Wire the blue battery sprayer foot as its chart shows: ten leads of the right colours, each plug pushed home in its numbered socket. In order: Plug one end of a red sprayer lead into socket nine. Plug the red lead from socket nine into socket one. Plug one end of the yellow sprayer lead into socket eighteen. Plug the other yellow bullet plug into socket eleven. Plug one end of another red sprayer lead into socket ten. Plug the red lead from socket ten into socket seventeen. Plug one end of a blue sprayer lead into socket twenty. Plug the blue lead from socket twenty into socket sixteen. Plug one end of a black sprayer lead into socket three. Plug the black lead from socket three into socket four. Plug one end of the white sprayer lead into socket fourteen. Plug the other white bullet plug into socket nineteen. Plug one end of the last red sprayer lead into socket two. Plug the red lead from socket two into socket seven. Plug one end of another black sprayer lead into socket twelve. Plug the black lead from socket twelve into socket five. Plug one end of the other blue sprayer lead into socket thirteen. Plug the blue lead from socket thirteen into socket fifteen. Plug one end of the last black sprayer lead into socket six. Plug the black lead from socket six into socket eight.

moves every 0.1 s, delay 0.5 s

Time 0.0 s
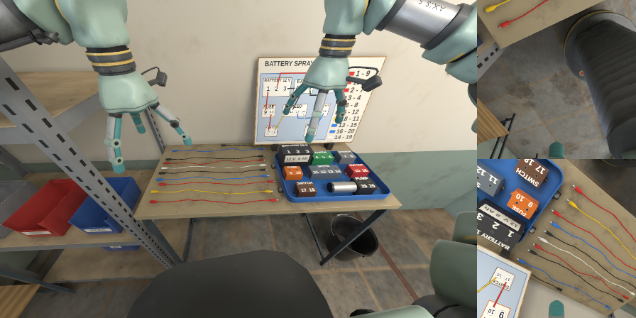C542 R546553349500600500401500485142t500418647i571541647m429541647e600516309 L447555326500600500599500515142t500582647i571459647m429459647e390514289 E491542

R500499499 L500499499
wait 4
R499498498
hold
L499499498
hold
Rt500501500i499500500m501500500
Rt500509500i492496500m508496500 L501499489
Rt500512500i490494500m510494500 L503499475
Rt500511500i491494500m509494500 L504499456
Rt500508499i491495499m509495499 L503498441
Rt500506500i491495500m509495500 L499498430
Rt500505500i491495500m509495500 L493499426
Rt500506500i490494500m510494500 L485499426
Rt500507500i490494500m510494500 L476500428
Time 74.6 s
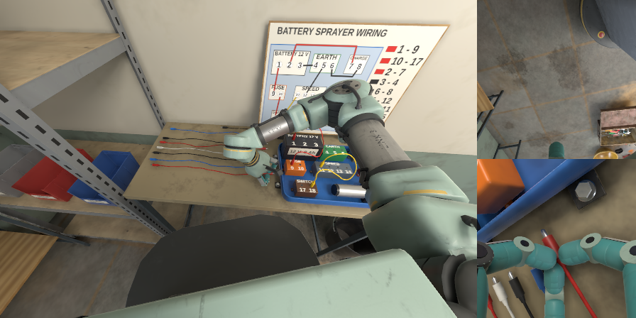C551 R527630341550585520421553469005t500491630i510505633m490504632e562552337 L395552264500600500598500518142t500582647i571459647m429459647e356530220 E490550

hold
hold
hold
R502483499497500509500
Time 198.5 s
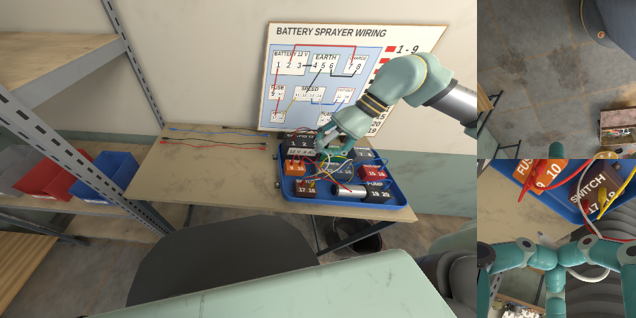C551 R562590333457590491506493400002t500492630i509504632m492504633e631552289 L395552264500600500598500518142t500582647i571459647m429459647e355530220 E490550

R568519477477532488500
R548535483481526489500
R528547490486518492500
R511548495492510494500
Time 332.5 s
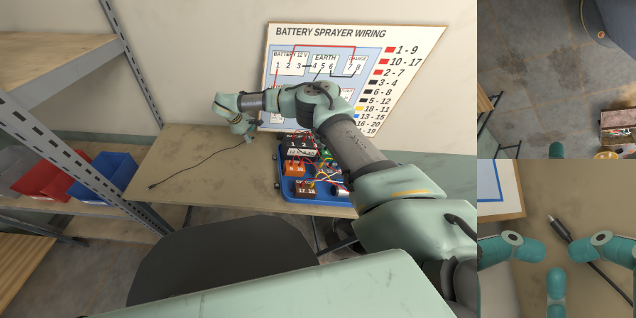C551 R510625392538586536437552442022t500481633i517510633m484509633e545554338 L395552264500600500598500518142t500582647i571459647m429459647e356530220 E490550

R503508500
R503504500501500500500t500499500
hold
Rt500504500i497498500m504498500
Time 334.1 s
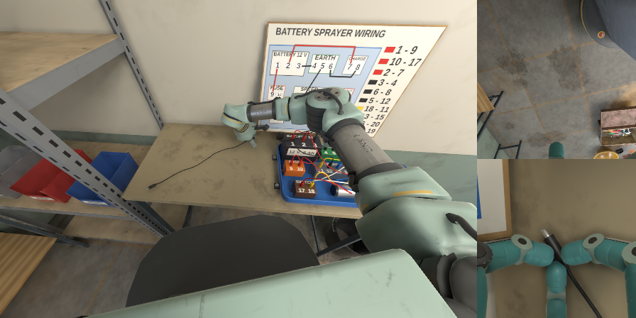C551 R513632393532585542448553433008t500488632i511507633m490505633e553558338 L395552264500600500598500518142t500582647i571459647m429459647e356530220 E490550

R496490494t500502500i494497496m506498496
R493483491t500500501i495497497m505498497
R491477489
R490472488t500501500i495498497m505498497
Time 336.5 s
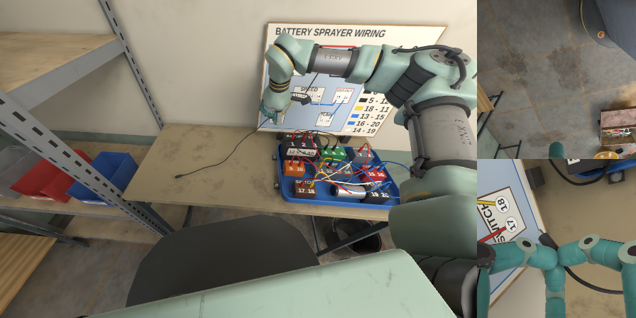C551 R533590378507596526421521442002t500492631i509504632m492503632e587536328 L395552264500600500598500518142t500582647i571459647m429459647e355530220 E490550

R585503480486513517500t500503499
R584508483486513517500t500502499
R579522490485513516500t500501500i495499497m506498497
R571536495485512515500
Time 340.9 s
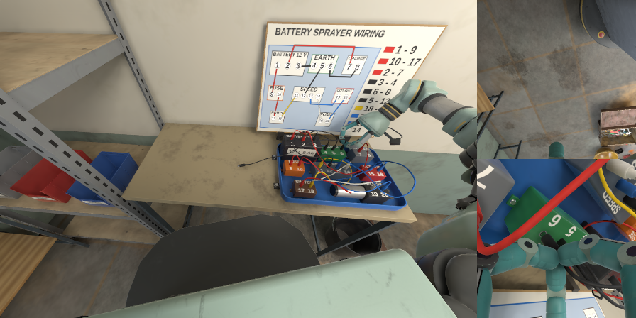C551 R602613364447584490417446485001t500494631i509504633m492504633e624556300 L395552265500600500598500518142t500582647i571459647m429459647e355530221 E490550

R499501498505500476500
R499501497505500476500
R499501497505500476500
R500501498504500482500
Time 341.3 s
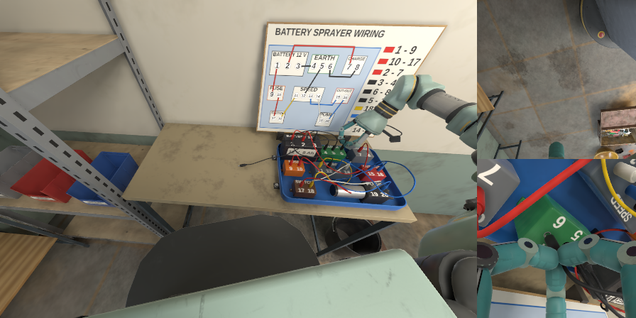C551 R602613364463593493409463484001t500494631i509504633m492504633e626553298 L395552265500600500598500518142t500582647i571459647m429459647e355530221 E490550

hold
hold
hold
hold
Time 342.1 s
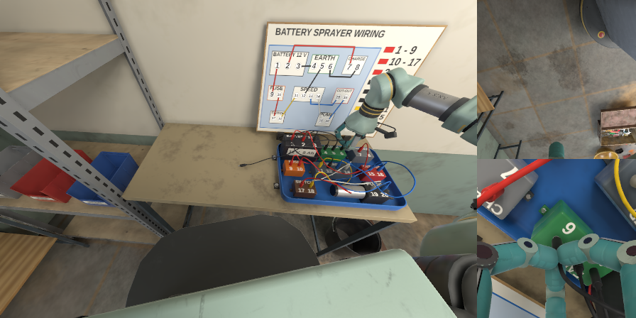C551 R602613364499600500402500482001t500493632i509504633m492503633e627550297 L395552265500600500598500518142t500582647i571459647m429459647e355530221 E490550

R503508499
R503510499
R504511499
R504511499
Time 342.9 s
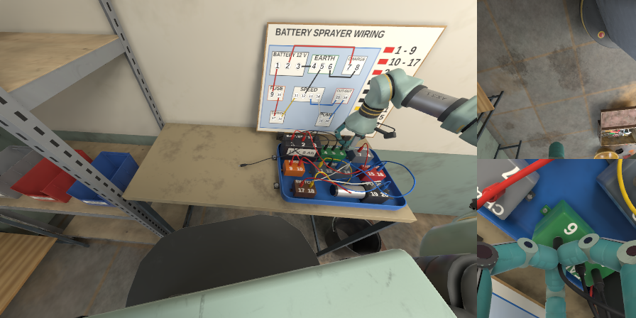C551 R603614364499600501402500482001t500493631i509504633m492504633e627550298 L395553265500600500598500518142t500582647i571459647m429459647e355531221 E490550

hold
R502503498t500509493i483492487m517491486
R500498498t500501497i492497493m507497493
R500497498t500491500i503503498m496503498
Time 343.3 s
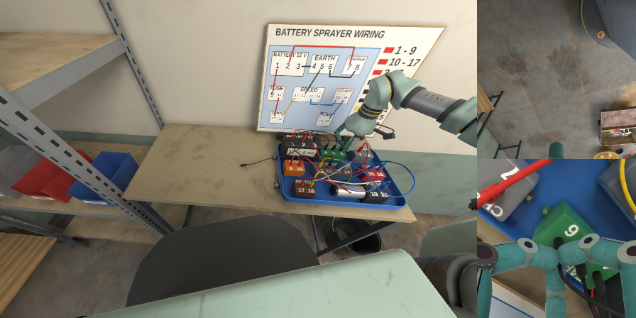C551 R603615365499600501402499482001t500493631i509504632m492504633e627551298 L395553265500600500598500518142t500582647i571459647m429459647e356531221 E490550

Rt500488501i507506500m492506500
R500494498t500487503i508507501m490507501
R500491498t500494502i506504502m493505502
R503480499
R508468501
R515453502m501500500
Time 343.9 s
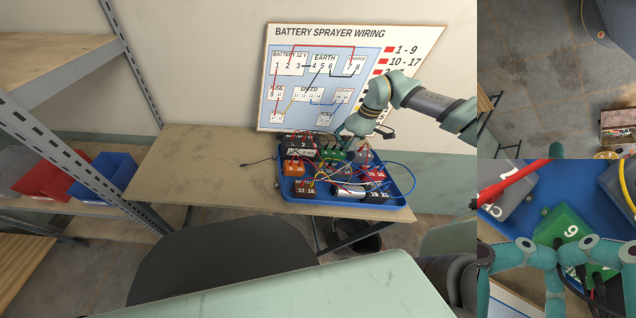C551 R602615364500600500402500482005t500490630i510505631m491504631e626551297 L395552265500600500598500518142t500582647i571459647m429459647e355530220 E490550

R517443503500498500500
R503441501500485503500
R482444498500470505500
R461453495500458508500e490475509
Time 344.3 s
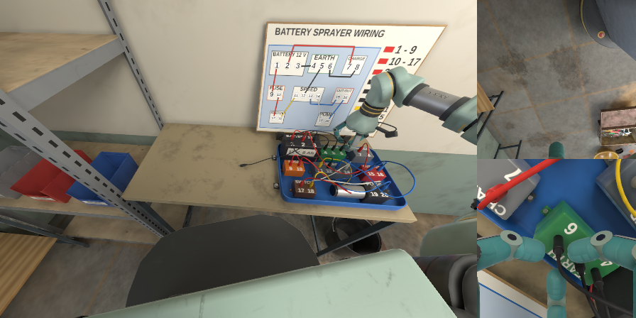C551 R603612364500600500402500482023t500481633i517510632m483510633e626550297 L395552264500600500598500518142t500582647i571459647m429459647e355530220 E490550

R447461494502452508500e489479511
R440470493503450509500
R436477492504449510500
R434485492505449510500
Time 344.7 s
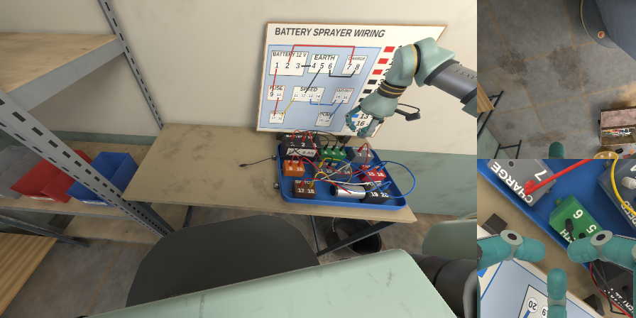C551 R606595365498600500403498476022t500481633i517510633m484510633e626544297 L395552264500600500598500518142t500582647i571459647m429459647e355530220 E490550

R433492492507449510500
R432497492508449510500
R432498492509449511500
R432499492510450511500
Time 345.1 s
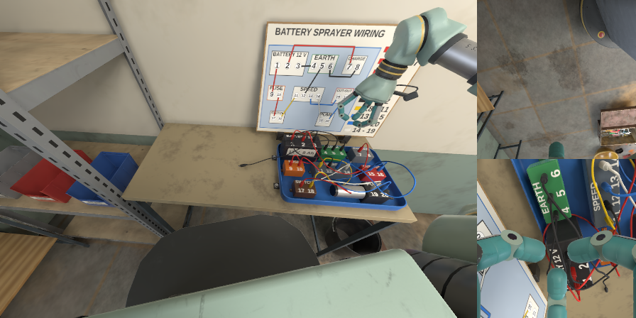C551 R590584363490599499428492431022t500481633i517510633m484510633e624538299 L395552264500600500598500518142t500582647i571459647m429459647e355530220 E490550

R432499492512450512500
R432501492513451512500
R433505492514451512500
R436515492516452512500
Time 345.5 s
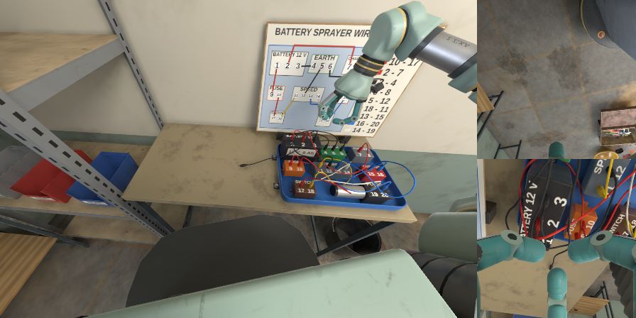C551 R569581361480598497476493403022t500481633i517510633m484510633e620536304 L395552264500600500598500518142t500582647i571459647m429459647e355531220 E490550

R440525492517452512500
R445535493518453512500e483524518
R449542494519453512500e483528517
R452547494520454513500e484530515
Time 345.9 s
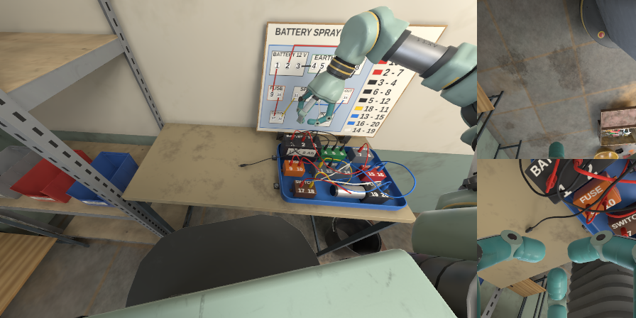C551 R547581359470595496530505405022t500481633i517510633m484510633e614537310 L395552264500600500598500518142t500582647i571459647m429459647e355531220 E490550

R456550494521454513500
R465554495522456513500
R476556496522459512500
R488552497518469509500
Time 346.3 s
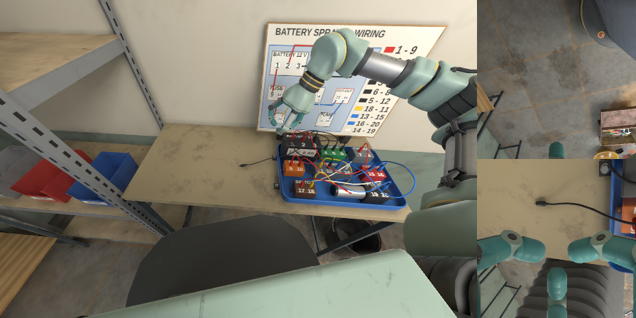C551 R528589357461592495572526435022t500481633i517510633m484510633e608542317 L395553264500600500598500518142t500582647i571459647m429459647e355531220 E490550

R495543498512481506500
R499528499506491503500
hold
hold
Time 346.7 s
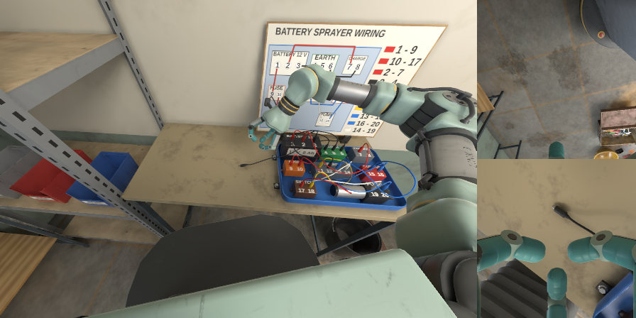C551 R514605355452588493587546484022t500481633i517510633m484510633e603552322 L395552264500600500598500518142t500582647i571459647m429459647e355530220 E490550

hold
hold
hold
hold
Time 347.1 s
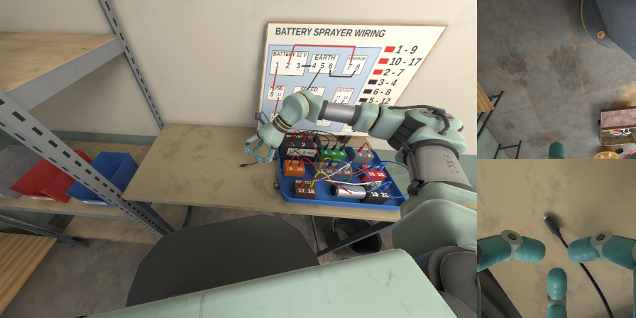C551 R512618355448585493584553510022t500481633i517510633m484510633e602561321 L395552264500600500598500518142t500582647i571459647m429459647e355530220 E490550

R502499499
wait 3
R493509495500502500500
R485518492500503500500
R480525490500504500500
R481525492500504500500
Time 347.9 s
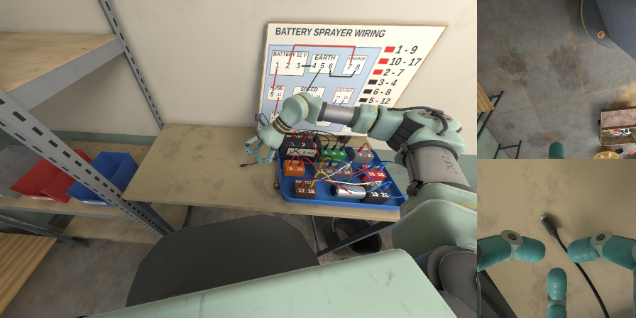C551 R512619355448585493584553511022t500481633i517510633m484510633e602562321 L395552264500600500598500518142t500582647i571459647m429459647e355530220 E490550

R487520494
R493517496
R497514497
R499513498
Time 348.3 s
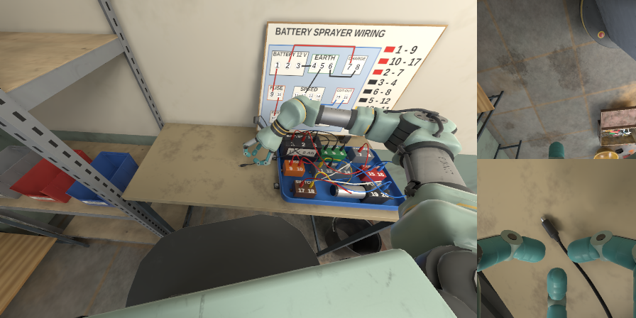C551 R509622354448585494585553509022t500481633i517510633m484510633e601563322 L395552264500600500598500518142t500582647i571459647m429459647e355530220 E490550

hold
hold
hold
R501500499t500505500i497498500m503498500
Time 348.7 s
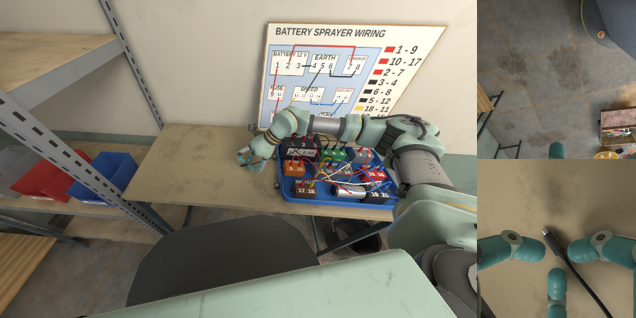C551 R505629352448585495585552506022t500481633i517510633m484510633e598568323 L395552264500600500598500518142t500582647i571459647m429459647e355530220 E490550

Ri496498500m504497500
Rt500505500i496498500m504497500
Rt500498500i496498500m504497500
Ri496498500m504497500
Ri496498500m504498500
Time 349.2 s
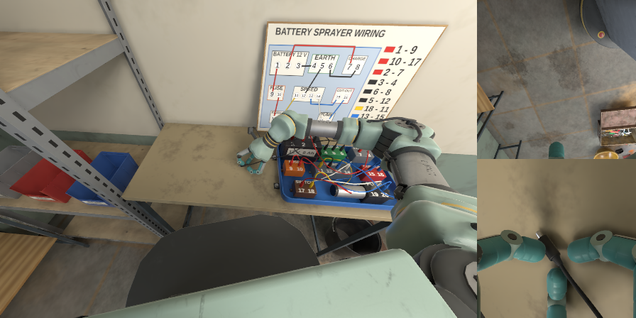C551 R505632352448585496585553506022t500481633i517510632m484510633e597570323 L395552264500600500598500518142t500582647i571459647m429459647e355530220 E490550

Ri496498500m505498500
Ri496498500m505498500
Rt500503499i498499498m503499498
Rt500506498i495498496m505498496
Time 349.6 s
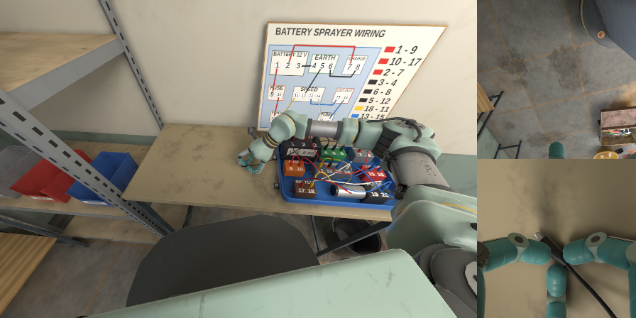C551 R505632352448585496585552506013t500486633i513507632m488507633e598570323 L395552264500600500598500518142t500582647i571459647m429459647e355530220 E490550

Ri494498496
Rm505498496
hold
hold
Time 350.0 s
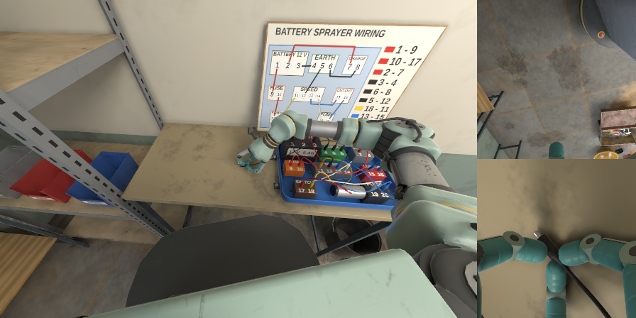C551 R505632352448585496585552506010t500482633i510505633m492504634e598570323 L395552264500600500598500518142t500582647i571459647m429459647e355530220 E490550

R501495499
R501489499i494497496
R502482500
R503476500t500503499i493497496m506497496
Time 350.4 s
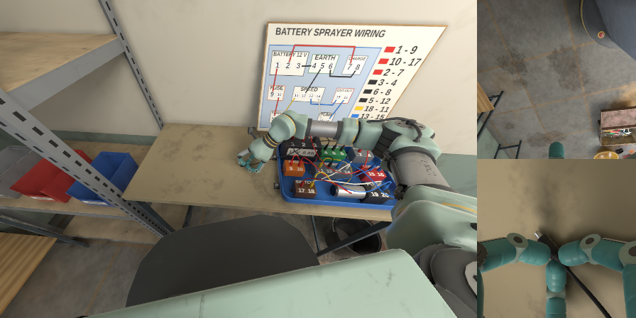C551 R505632352448585496585553506007t500486632i510505633m492504633e598570323 L395552264500600500598500518142t500582647i571459647m429459647e355530220 E490550

R505472500i492496495m507497496
R505472499t500503498m508497495
R505479499t500503498
hold
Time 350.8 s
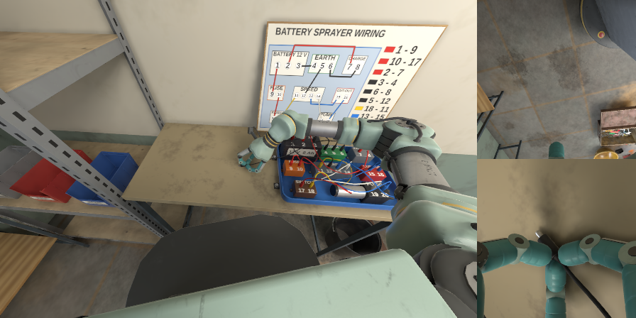C551 R505631352448585495585553506006t500487631i510505633m492504633e598569323 L395552264500600500598500518142t500582647i571459647m429459647e355530220 E490550

Rt500503499
hold
R500498499
Ri491496494
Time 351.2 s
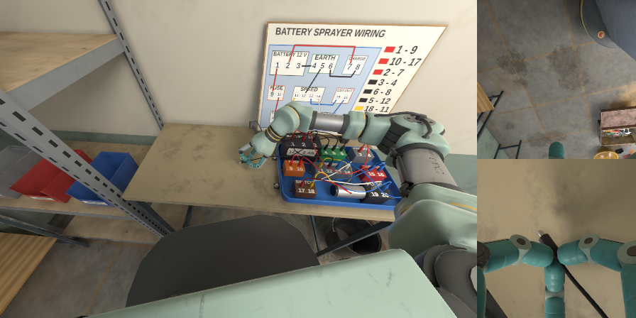C551 R506624352448585496585553506005t500488631i510504633m492503633e599565323 L395552264500600500598500518142t500582647i571459647m429459647e355530220 E490550

R501490499498505500500
R502476499493513499500
R509459500487524498500
R520446500481534497500m509498495
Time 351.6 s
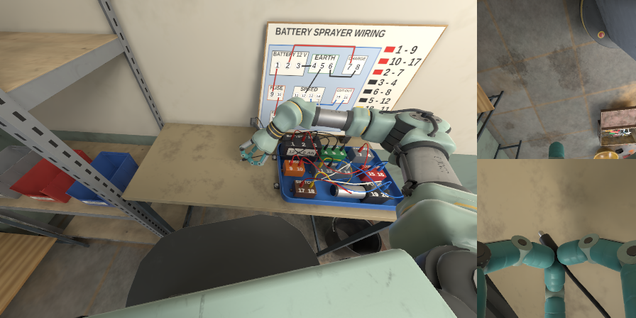C551 R507621352448585496585552506004t500489631i510504634m492503633e600564323 L395552264500600500598500518142t500582647i571459647m429459647e355530220 E490550

R534440502478540497500
R546440502476544497500
R554442503476545497500
R557444503476546498500t500502500
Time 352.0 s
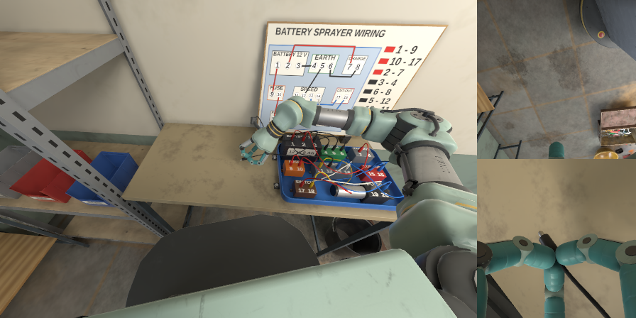C551 R507619352448585496585552502002t500490630i509503633m492502633e600563322 L395552264500600500598500518142t500582647i571459647m429459647e355530220 E490550

R560448503476546498500e529474472
R563453503476546498500
R568463504476546498500t500502499
R572475505476546499500m509497494
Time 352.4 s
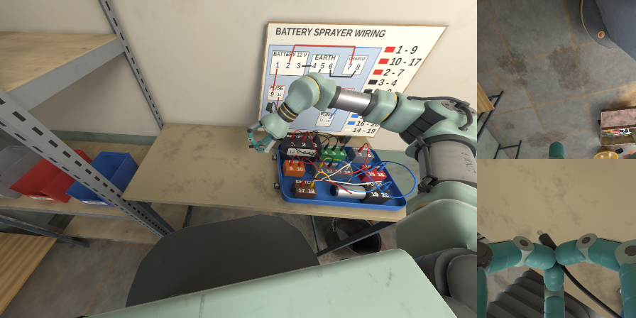C551 R515602353449586498579546459002t500490630i509502633m492502633e606554319 L395552264500600500598500518142t500582647i571459647m429459647e355530220 E490550

R576487505477547499500
R578494505477547499500
R579498504478547499500
R579499504478547500500
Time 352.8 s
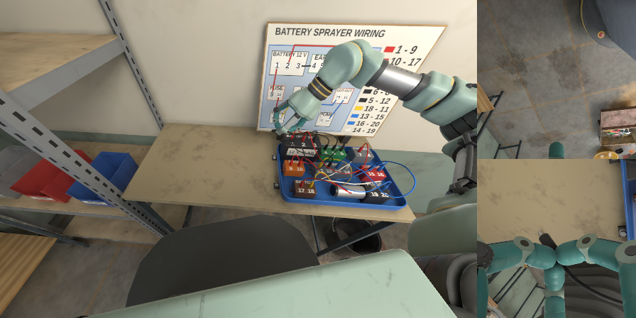C551 R533586354451587501547527416002t500491631i509503633m492502633e616546310 L395552264500600500598500518142t500582647i571459647m429459647e355531220 E490550

R579501504478547500500
R578504505478547500500
R578508505478547500500
R577513505479547501500
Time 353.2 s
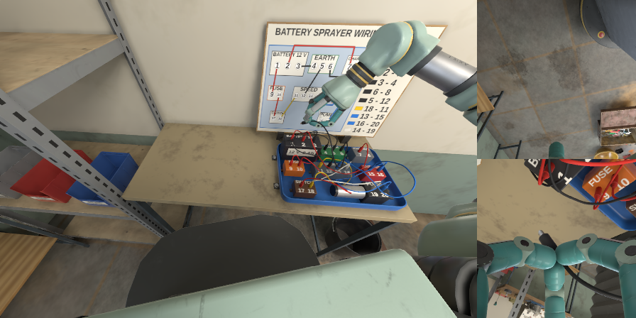C551 R556580357452588503499503400002t500491631i509503633m492502633e624545300 L395552264500600500598500518142t500582647i571459647m429459647e355531220 E490550

R576516504480547501500
R576519504480548501500
R573522504480548501500
R570529504480548502500
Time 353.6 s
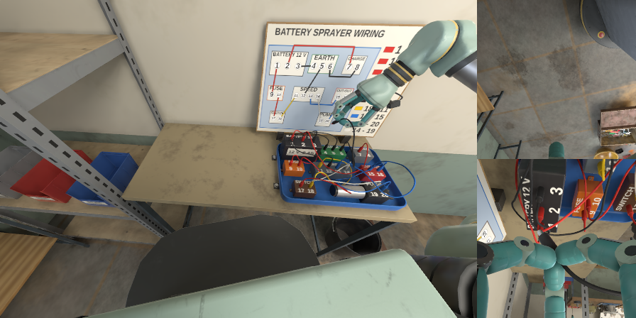C551 R581580358454589505450480416002t500491631i509503633m493502633e630546291 L395552264500600500598500518142t500582647i571459647m429459647e355531220 E490550

R557539503482544502500
R537551501485537502500
R519554500490526501500
R507550499e501512499
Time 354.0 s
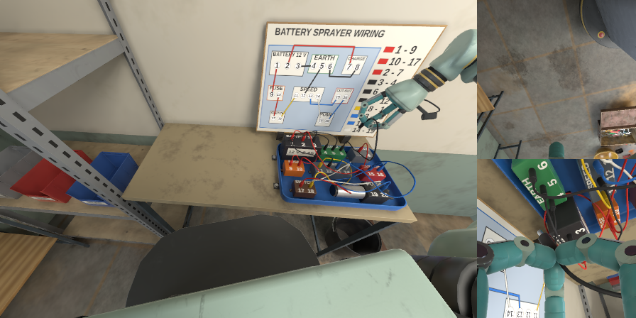C551 R605585360456590508417463457002t500491631i509503633m493502633e632547287 L395552265500600500598500518142t500582647i571459647m429459647e355531220 E490550

R502536498
R500520498
hold
hold
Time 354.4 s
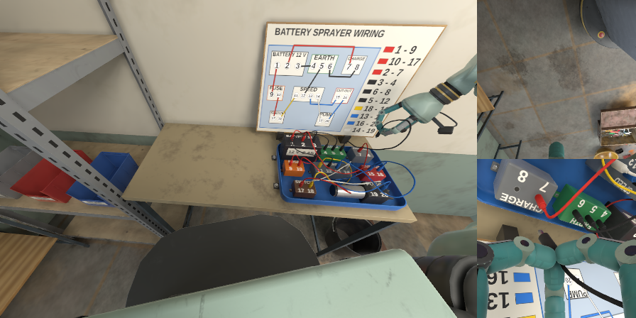C551 R624596362458590510410457509002t500491631i509503633m493502633e631550288 L395552265500600500598500518142t500582647i571459647m429459647e355531220 E490550

hold
hold
hold
hold
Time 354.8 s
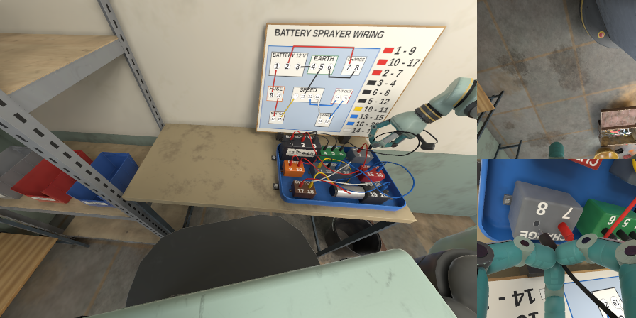C551 R626610362459591511412458523002t500491631i509503633m493502633e632554287 L395553265500600500598500518142t500582647i571459647m429459647e354531220 E490550

R498498499
hold
hold
hold
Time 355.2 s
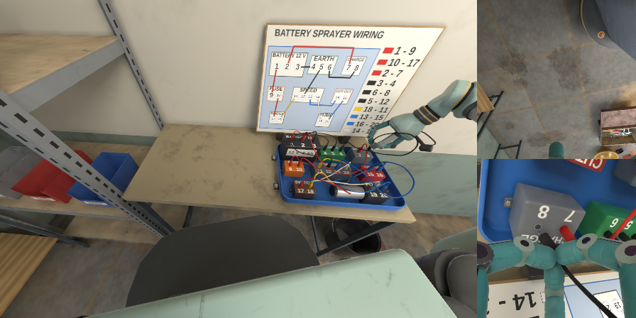C551 R626612362459591511412458523002t500491631i509503633m493502633e632554287 L395553265500600500598500518142t500582647i571459647m429459647e355531220 E490550

hold
R499501499501501499500t500502499i490497494m510497494
R498503499502501498500
R498505499503501498500t500503499
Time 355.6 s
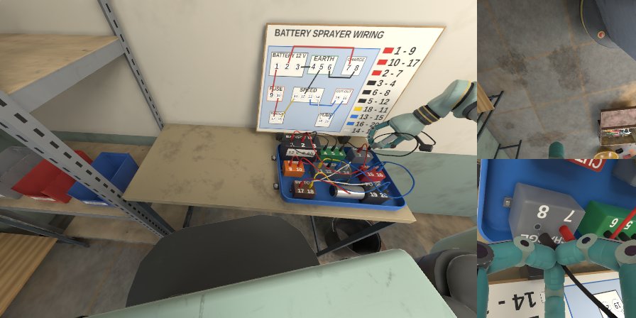C551 R626612362459591511412458522002t500491631i509503633m493502633e632554287 L395553265500600500598500518142t500582647i571459647m429459647e355531220 E490550

R498504499
R499503499m510496493
R499503499t500503498
R500503499i489496493
R501503499
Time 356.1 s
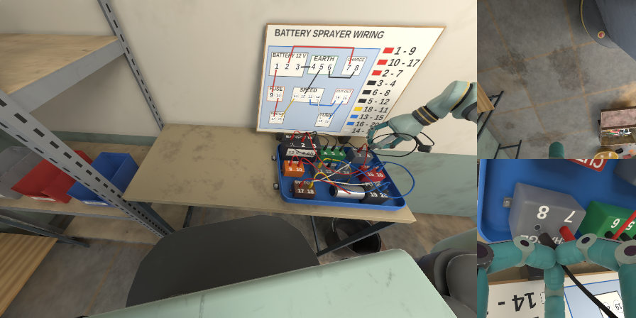C551 R626612362461591512412459523001t500491631i509502633m493502633e632554287 L395553264500600500598500518142t500582647i571459647m429459647e355531220 E490550

R502502499
R503502498
R504502498
R506502497
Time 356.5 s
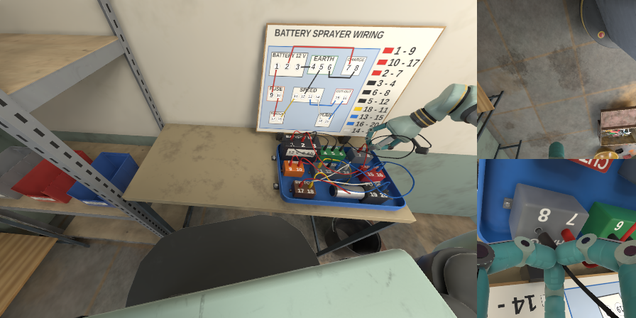C551 R625614362461591514412459522001t500491631i509503633m493502634e633555285 L395553265500600500598500518142t500582647i571459647m429459647e355531221 E490550

R506502497
R506502497499500499500
R505502497498500496500
R503503498497500492500
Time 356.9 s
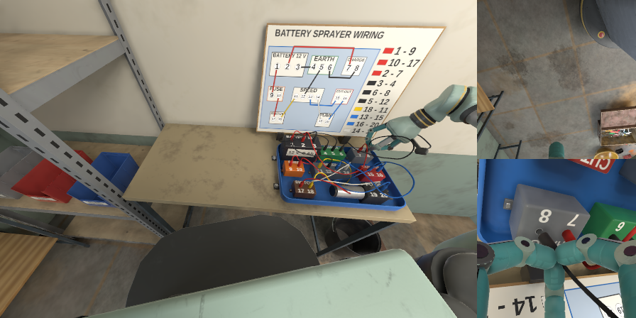C551 R626614362461591514412459522001t500491631i509503633m493502633e633555286 L395553265500600500598500518142t500582647i571459647m429459647e355531221 E490550

R501503498495500487500
R500503499494500484500m511496493
R500503499493500481500
R500503499494500483500
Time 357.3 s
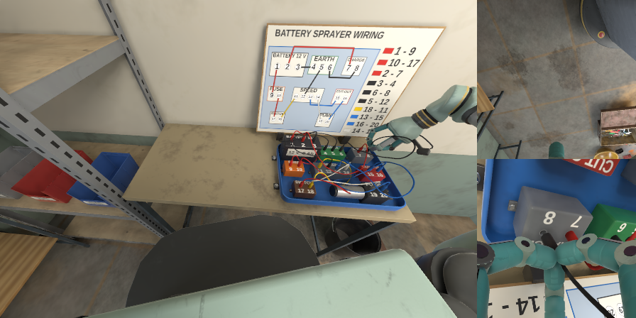C551 R627614362461591514412459522001t500491631i509503633m492502633e633555286 L395553265500600500598500518142t500582647i571459647m429459647e355531221 E490550

hold
Ri489497493
hold
hold
